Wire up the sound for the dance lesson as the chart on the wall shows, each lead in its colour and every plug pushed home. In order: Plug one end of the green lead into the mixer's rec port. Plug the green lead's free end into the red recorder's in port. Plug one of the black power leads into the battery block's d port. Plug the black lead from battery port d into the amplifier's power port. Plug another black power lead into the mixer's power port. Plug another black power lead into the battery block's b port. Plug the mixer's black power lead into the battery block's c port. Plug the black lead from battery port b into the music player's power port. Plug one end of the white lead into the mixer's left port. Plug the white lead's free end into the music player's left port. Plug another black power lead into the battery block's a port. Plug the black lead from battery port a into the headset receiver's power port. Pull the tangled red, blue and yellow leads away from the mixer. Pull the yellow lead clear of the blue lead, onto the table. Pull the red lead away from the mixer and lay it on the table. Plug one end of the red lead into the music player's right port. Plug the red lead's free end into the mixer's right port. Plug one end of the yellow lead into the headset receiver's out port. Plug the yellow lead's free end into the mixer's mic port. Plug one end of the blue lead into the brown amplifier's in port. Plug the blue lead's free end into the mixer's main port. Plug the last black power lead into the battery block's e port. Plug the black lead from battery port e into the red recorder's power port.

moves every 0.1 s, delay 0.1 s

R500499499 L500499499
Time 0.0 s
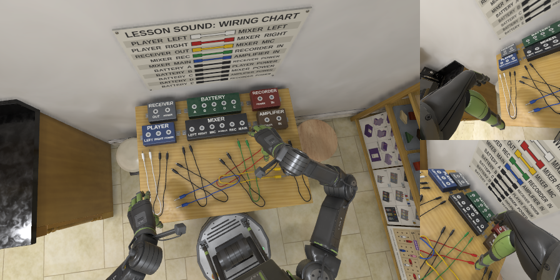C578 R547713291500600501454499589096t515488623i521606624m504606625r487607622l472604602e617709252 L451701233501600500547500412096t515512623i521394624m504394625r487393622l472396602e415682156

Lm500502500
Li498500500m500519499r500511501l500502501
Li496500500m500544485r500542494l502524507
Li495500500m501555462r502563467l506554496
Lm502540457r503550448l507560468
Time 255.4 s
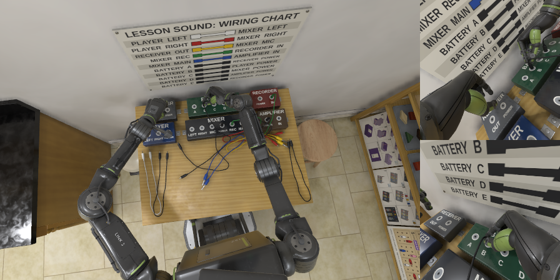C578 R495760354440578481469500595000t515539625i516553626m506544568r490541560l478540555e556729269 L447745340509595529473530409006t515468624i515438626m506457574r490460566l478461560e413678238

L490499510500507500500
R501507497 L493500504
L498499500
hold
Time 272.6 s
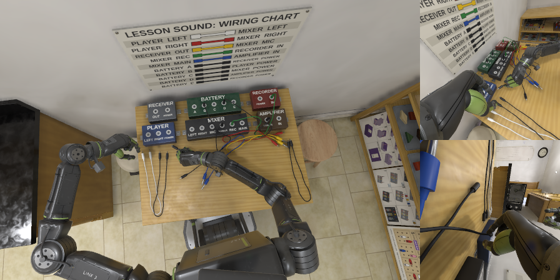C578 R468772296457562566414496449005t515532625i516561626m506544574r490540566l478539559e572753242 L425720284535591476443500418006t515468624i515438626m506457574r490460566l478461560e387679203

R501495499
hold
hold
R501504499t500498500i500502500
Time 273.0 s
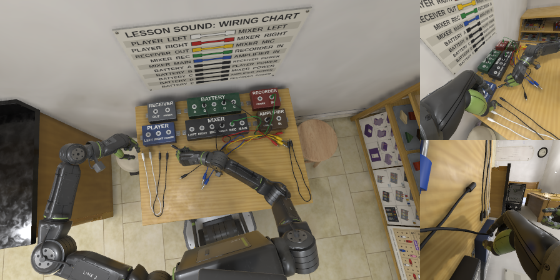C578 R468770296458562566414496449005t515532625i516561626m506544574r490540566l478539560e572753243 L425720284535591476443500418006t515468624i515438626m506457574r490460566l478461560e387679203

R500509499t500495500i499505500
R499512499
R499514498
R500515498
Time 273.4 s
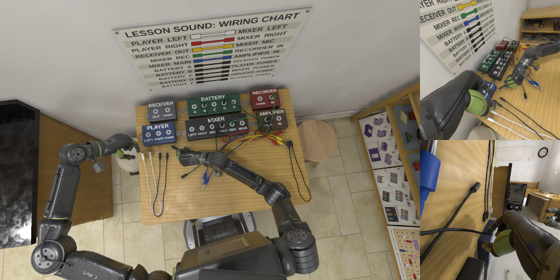C578 R467773296458562566414496449011t515528625i515565626m506544574r490540566l478539560e572753242 L425720284535591476443500418006t515468624i515438626m506457574r490460566l478461560e387679203

R501515497
R503510493
R505505489
R506498487
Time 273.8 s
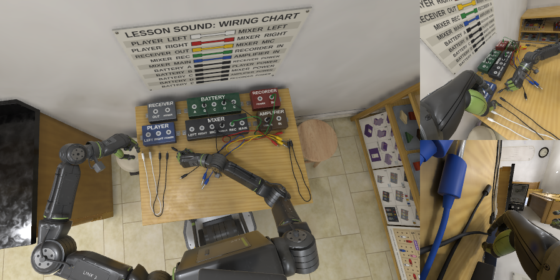C578 R467780294458562566414496449012t515527625i515566626m506544574r490540566l478539560e572754240 L425720284535591476443500418006t515468624i515438626m506457574r490460566l478461560e387679203

R506493488
R504488492
R503485495e499502497
R503483497
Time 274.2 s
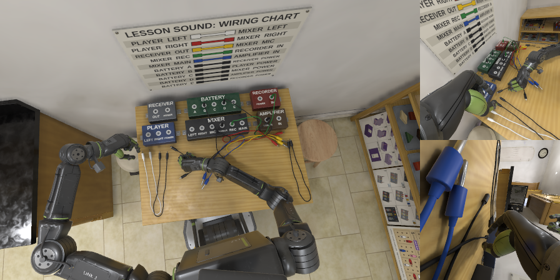C578 R469778290457562566414496448012t515527625i515566626m506544574r490540566l478539560e575755238 L425720284535591476443500418006t515468624i515438626m506457574r490460566l478461560e387679203

R503483497
R503486498
R502491498
R501495499
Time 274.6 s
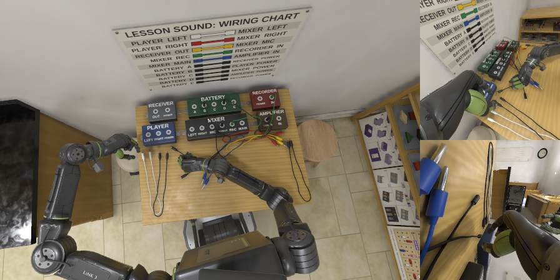C578 R470771289457562566414496449012t515527625i515566626m506544574r490540566l478539560e575755237 L425720284535591476443500418006t515468624i515438626m506457574r490460566l478461560e387679203

hold
hold
hold
R499491502500495500500t500505499i500495499
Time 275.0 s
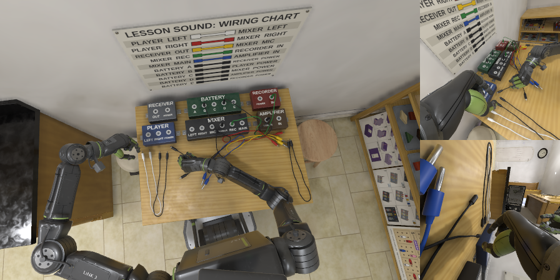C578 R470770289458562566414496449012t515527625i515566626m506544574r490540566l478539560e575755238 L425720284535591476443500418006t515468624i515438626m506457574r490460566l478461560e387679203

R497483505500490500500t500509498i501491498m500500498r500500498l500500498
R496477510500484500500t500504499i500496499m500499500r500499500l501500500
R494475512500480500500t501506499i501495499m500500499r500500499l501500499e495475539
R493478513500478500500t500499500i500501500m500500501r500500501l500500501e489476534
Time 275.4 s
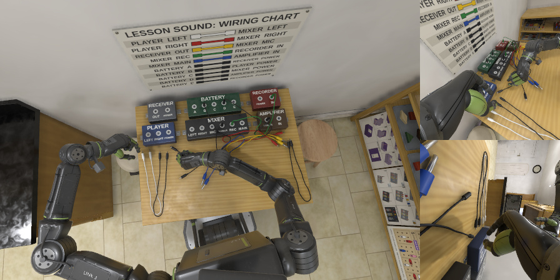C578 R468763291447562558425496434003t515534623i516559624m506543574r490540565l479539559e575750247 L425720284535591476443500418006t515468624i515438626m506457574r490460566l478461560e387679203

R493485511500479500500t500503499i500496499m500500499r500501499l500500499
R494496508500484501500t499497501i499504501m500500501r500500501l500500501
R496507505500489501500
R499513503500494500500
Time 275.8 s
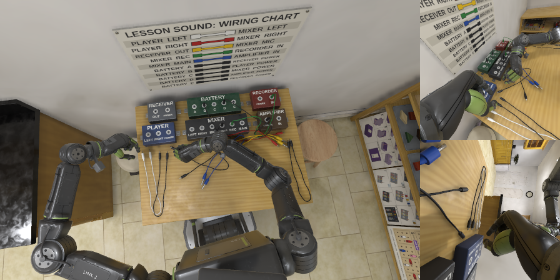C578 R464759295433562541446496416002t515534623i516559625m506543574r490540565l479539559e570741259 L425720284535591476443500418006t515468624i515438626m506457574r490460566l478461560e387679203

R501512501500498500500
R501508499500499500500
hold
hold
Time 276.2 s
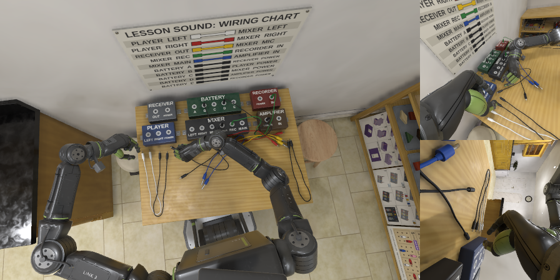C578 R464764296431562538449496414005t515532624i515562625m506544574r490540566l479539560e568742258 L425720284535591476443500418006t515468624i515438626m506457574r490460566l478461560e387679203

hold
R502505499
R502513499500499500500
R502520499500498500500
R502522500500498500500
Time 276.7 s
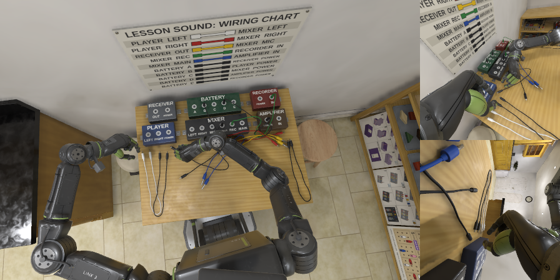C578 R464767296431562537450496414006t515532624i515562625m506544574r490540566l479539560e567742258 L425720284535591476443500418006t515468624i515438626m506457574r490460566l478461560e387679203

R501523499500498500500
R501523499
R501518499
R501511499
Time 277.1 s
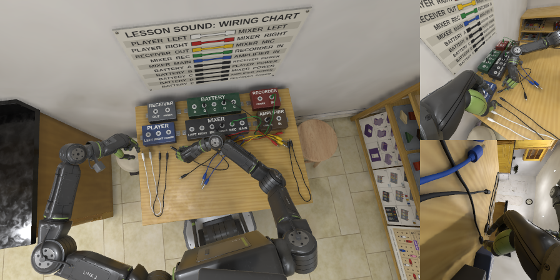C578 R464777296430562535452496412006t515532624i515562625m506544574r490540566l479539560e565744255 L425720284535591476443500418006t515468624i515438626m506457574r490460566l478461560e387679203

R501507499
R501506499
R501504499
R502504499t502499500
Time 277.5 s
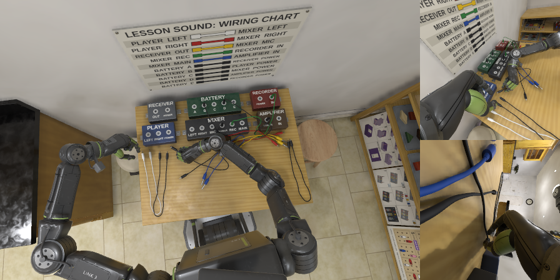C578 R464781296430561536452496412005t513532624i515562625m506544574r490540566l479539560e564745254 L425720284535591476443500418006t515468624i515438626m506457574r490460566l478461560e387679203

Rt503499500
Rt503499501
Rt504499501
hold
Rt505499501
R501503499
Rt504505500i501496500
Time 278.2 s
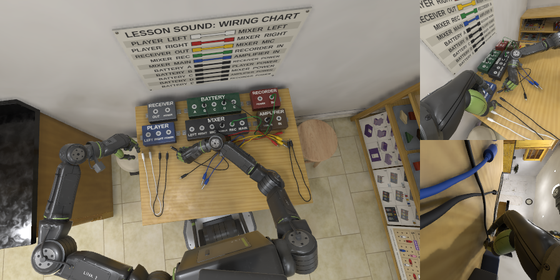C578 R464781296429561536452496412005t513533624i515562625m506544574r490540566l479539560e564745254 L425720284535591476443500418006t515468624i515438626m506457574r490460566l478461560e387679203

Rt503505500
Rt502506500i500495500
R502503500t502506500i501494500
Rt502506500i501494500
Rt502506500i501492500
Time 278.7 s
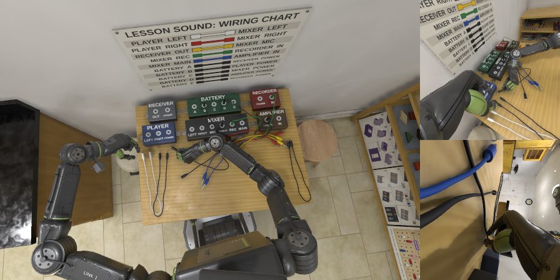C578 R464781296429561536452496412000t513537625i516559626m506544574r490540566l479539560e564745254 L425720284535591476443500418006t515468624i515438626m506457574r490460566l478461560e387679203

Rt501507500i501491499
Ri501490498
Rt502506499i502490497
R502503500t502508497i502488496m500500499
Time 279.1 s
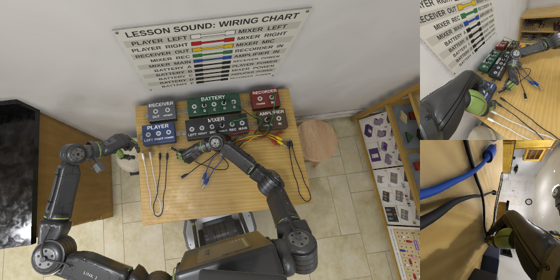C578 R464781296429561535452495412000t513542626i516557627m506544574r490540566l479539560e564745254 L425720284535591476443500418006t515468624i515438626m506457574r490460566l478461560e387679203

Rt502513496i503483495m500500497r500500497l500500498
Rt503517494i504478492l501500497
Rm500500497r500500497
Rm500500497r500500497l501501497
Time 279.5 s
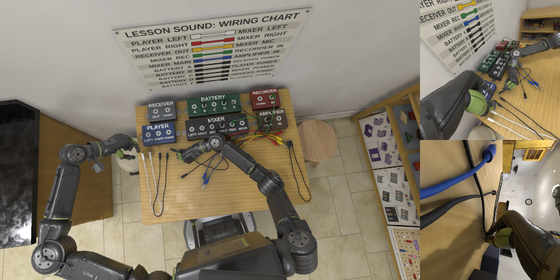C578 R464781296429561535452495412000t514543625i516556627m506544572r490540564l479539558e564745254 L425720284535591476443500418006t515468624i515438626m506457574r490460566l478461560e387679203

Rm500500497r500500497
Rm500500497r500500497l500500498
Rm500500497r500500497l500500498
Rm500500497l500500498
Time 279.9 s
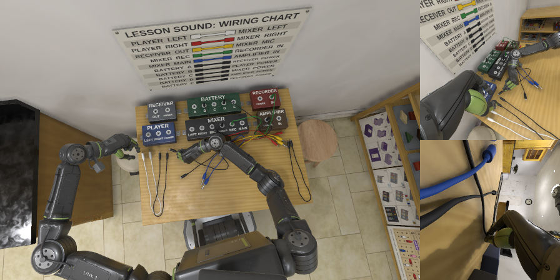C578 R464781296429561535452495412000t514543625i516556627m506544568r490540560l479540555e564745254 L425720284535591476443500418006t515468624i515438626m506457574r490460566l478461560e387679203

R502501500t503517494i504478492m500500497r500501498l500501498
R502499500m500500497r500501498l500501498
R503496501m500501498
R502492500m500501498r499501499l500501499
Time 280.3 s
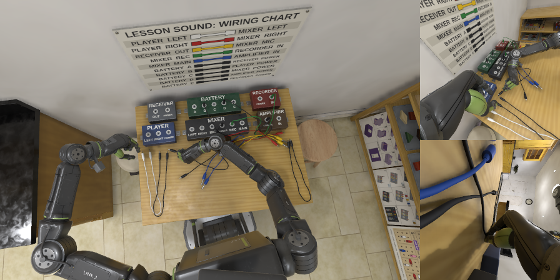C578 R464781296430562535452496412000t514543625i516555626m506544564r490541558l479541552e564745254 L425720284535591476443500418006t515468624i515438626m506457574r490460566l478461560e387679203

R501489499t502516494i503482493l500501499
R501488499t501511496i502486495r500501499
R501487499t501510497i502488496m500500501r500502500
R501488499r500501501l501500501
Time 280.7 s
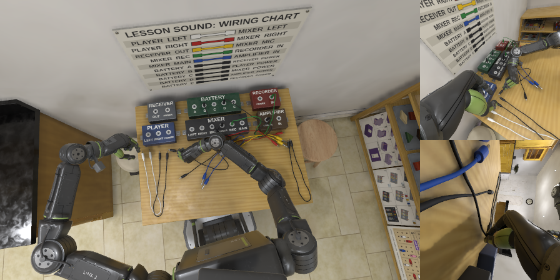C578 R464778296430562536452496412000t514542625i516554626m506545563r490542556l478542551e565744255 L425720284535591476443500418006t515468624i515438626m506457574r490460566l478461560e387679203

Rm500500502
R501497500l500499501
hold
hold
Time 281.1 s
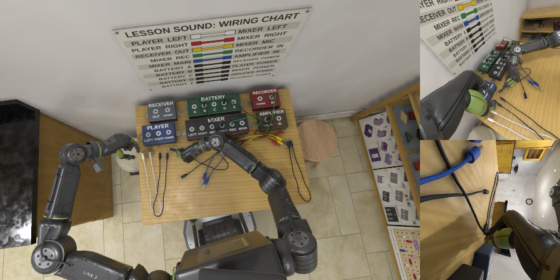C578 R464775296430562536452496412000t514543625i516555627m506545564r490542557l479541552e565744256 L425720284535591476443500418006t515468624i515438626m506457574r490460566l478461560e387679203

hold
R502496499l501500501 L503497501
R502492499 L504496502501500500500
R502489500 L504497504502499501500
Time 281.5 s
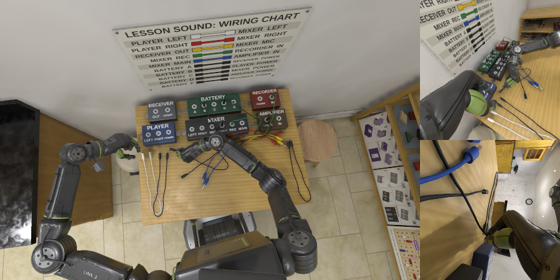C578 R464774296430562536452496412000t514543625i516555627m506545565r490542558l478541552e566744256 L426719285535591476443500418006t515468624i515438626m506457574r490460566l478461560e387679203

R502487501 L504498505
R503482502501501501500 L505498506502499501500e503495507
R504477504501502501500e506494506 L505499507502499501500e502497506
R508472507501504502500e510492506 L506500508502498501500e502500506
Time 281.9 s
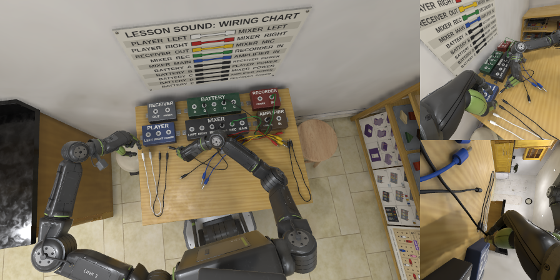C578 R465768297430561537451496413000t514543625i516555627m506545565r490543558l479541553e567743257 L427719288534592479444501417006t515468624i515438626m506457574r490460566l478461560e388678204

R512467512502507503500 L507500509503498501500
R518467518502511504500t502511497 L508502510503499501500
R523465525504514505500t501510497 L508501510503498501500
R527470529505516505500 L508501511503498501500
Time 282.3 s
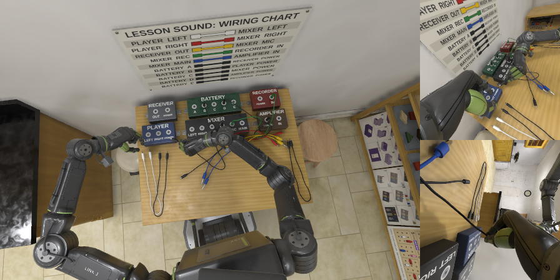C578 R470754304433557548440497420000t514543625i516556627m506545565r490543558l479541553e573740260 L429720292533593483446504416006t515468624i515438626m506457574r490460566l478461560e389678207

R528475531506517505500 L508502512504498501500
R529480532506518505500 L509503514504498502500
R529483532506518505500 L509504514504497502500
R528486532507518505500 L509504514504497502500
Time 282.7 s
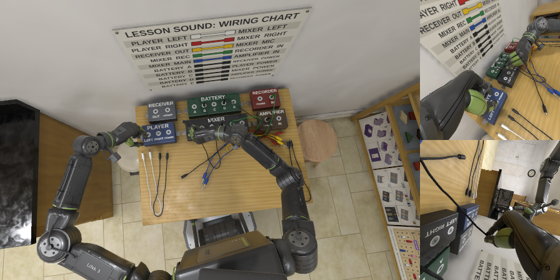C578 R483743319444547568422498438000t514543625i516556627m506545565r490543558l479541553e582739259 L433721299532594489449507414006t515468624i515438626m506457574r490460566l478461560e390679210

R529488533508519504500 L509504514504498502500
R529491533508519503500t502510497 L510503515504498501500
R529493533508519503500 L510503515504497501500
R527495532508518502500t502511496i503485495 L510504514504497502500
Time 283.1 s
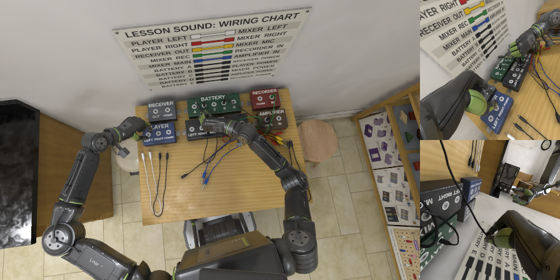C578 R496738334464536586408499462000t514543625i516556627m506545565r490543558l479541553e587741256 L436723306530595495452511413006t515468624i515438626m506457574r490460566l478461560e392680214

R524497529507516501500t502513496i503483495m500500499r500500499l500501499 L509505514504497502500e507499512
R519498522506513501500t502514495i503482494 L509505514504498502500e507498510
R514498516504511500500t501516494i502481493r500501498l500501499 L509504515504498502500
R510495511498509499500t501515495i502483494m500500499l500500499 L509505514504497502500
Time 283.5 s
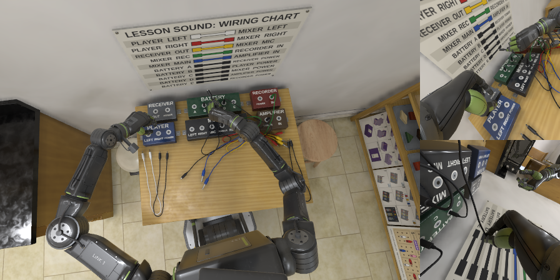C578 R506737347483527595402499483000t515542626i517554626m506545564r490543557l478542552e586743253 L440726313527596501455514412006t515468624i515438626m506457574r490460566l478461560e395679218

R509493507492508499500t501510497i502488496 L509505514505497502500
R510492505486510499500t501511497i502487496r500499500 L510505514504498502500
R511494505481513500500i501488496m500500501r500499501l501500501 L509505514504498502500
R513495505477516501500t501512496i502488496 L509506514504497502500
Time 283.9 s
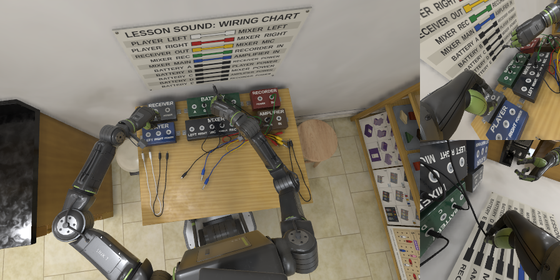C578 R510735350497541591400499497000t514542626i516554626m506545563r490543556l478542551e580744254 L443729320524597508457518411006t515468624i515438626m506457574r490460566l478461560e398680223

R513496504474518502500t502513496i503485495 L509506514504497502500
R512496502472519504500t502514495i503483494 L510505514504498502500
R510498499471520506500t501516495i502482494m500500499r500501499l500500499 L509506514504498502500
R508499497472520508500t501517494i502481493e485478519 L509506514504497502500
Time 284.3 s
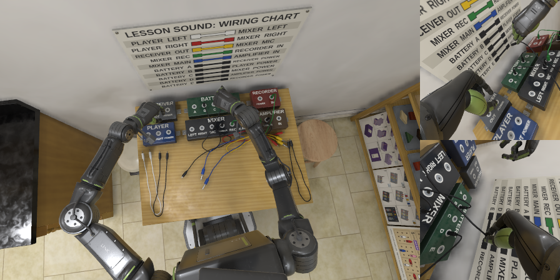C578 R517735351516573566403499525000t515542626i518555627m506545564r490542557l479542552e570738262 L447732327521597514460522411006t515468624i515438626m506457574r490460566l478461560e402681228

R505500497473520511500t502519493i503480492e494477519 L509507514504497502500
R503501497475520513500i502480492e497479516 L509506513504498502500
R500503496475520515500t500514495i501484494e498481513 L509507512503498503500
R497504497476520517500t501510497i502487496e496485510 L509506512503498502500
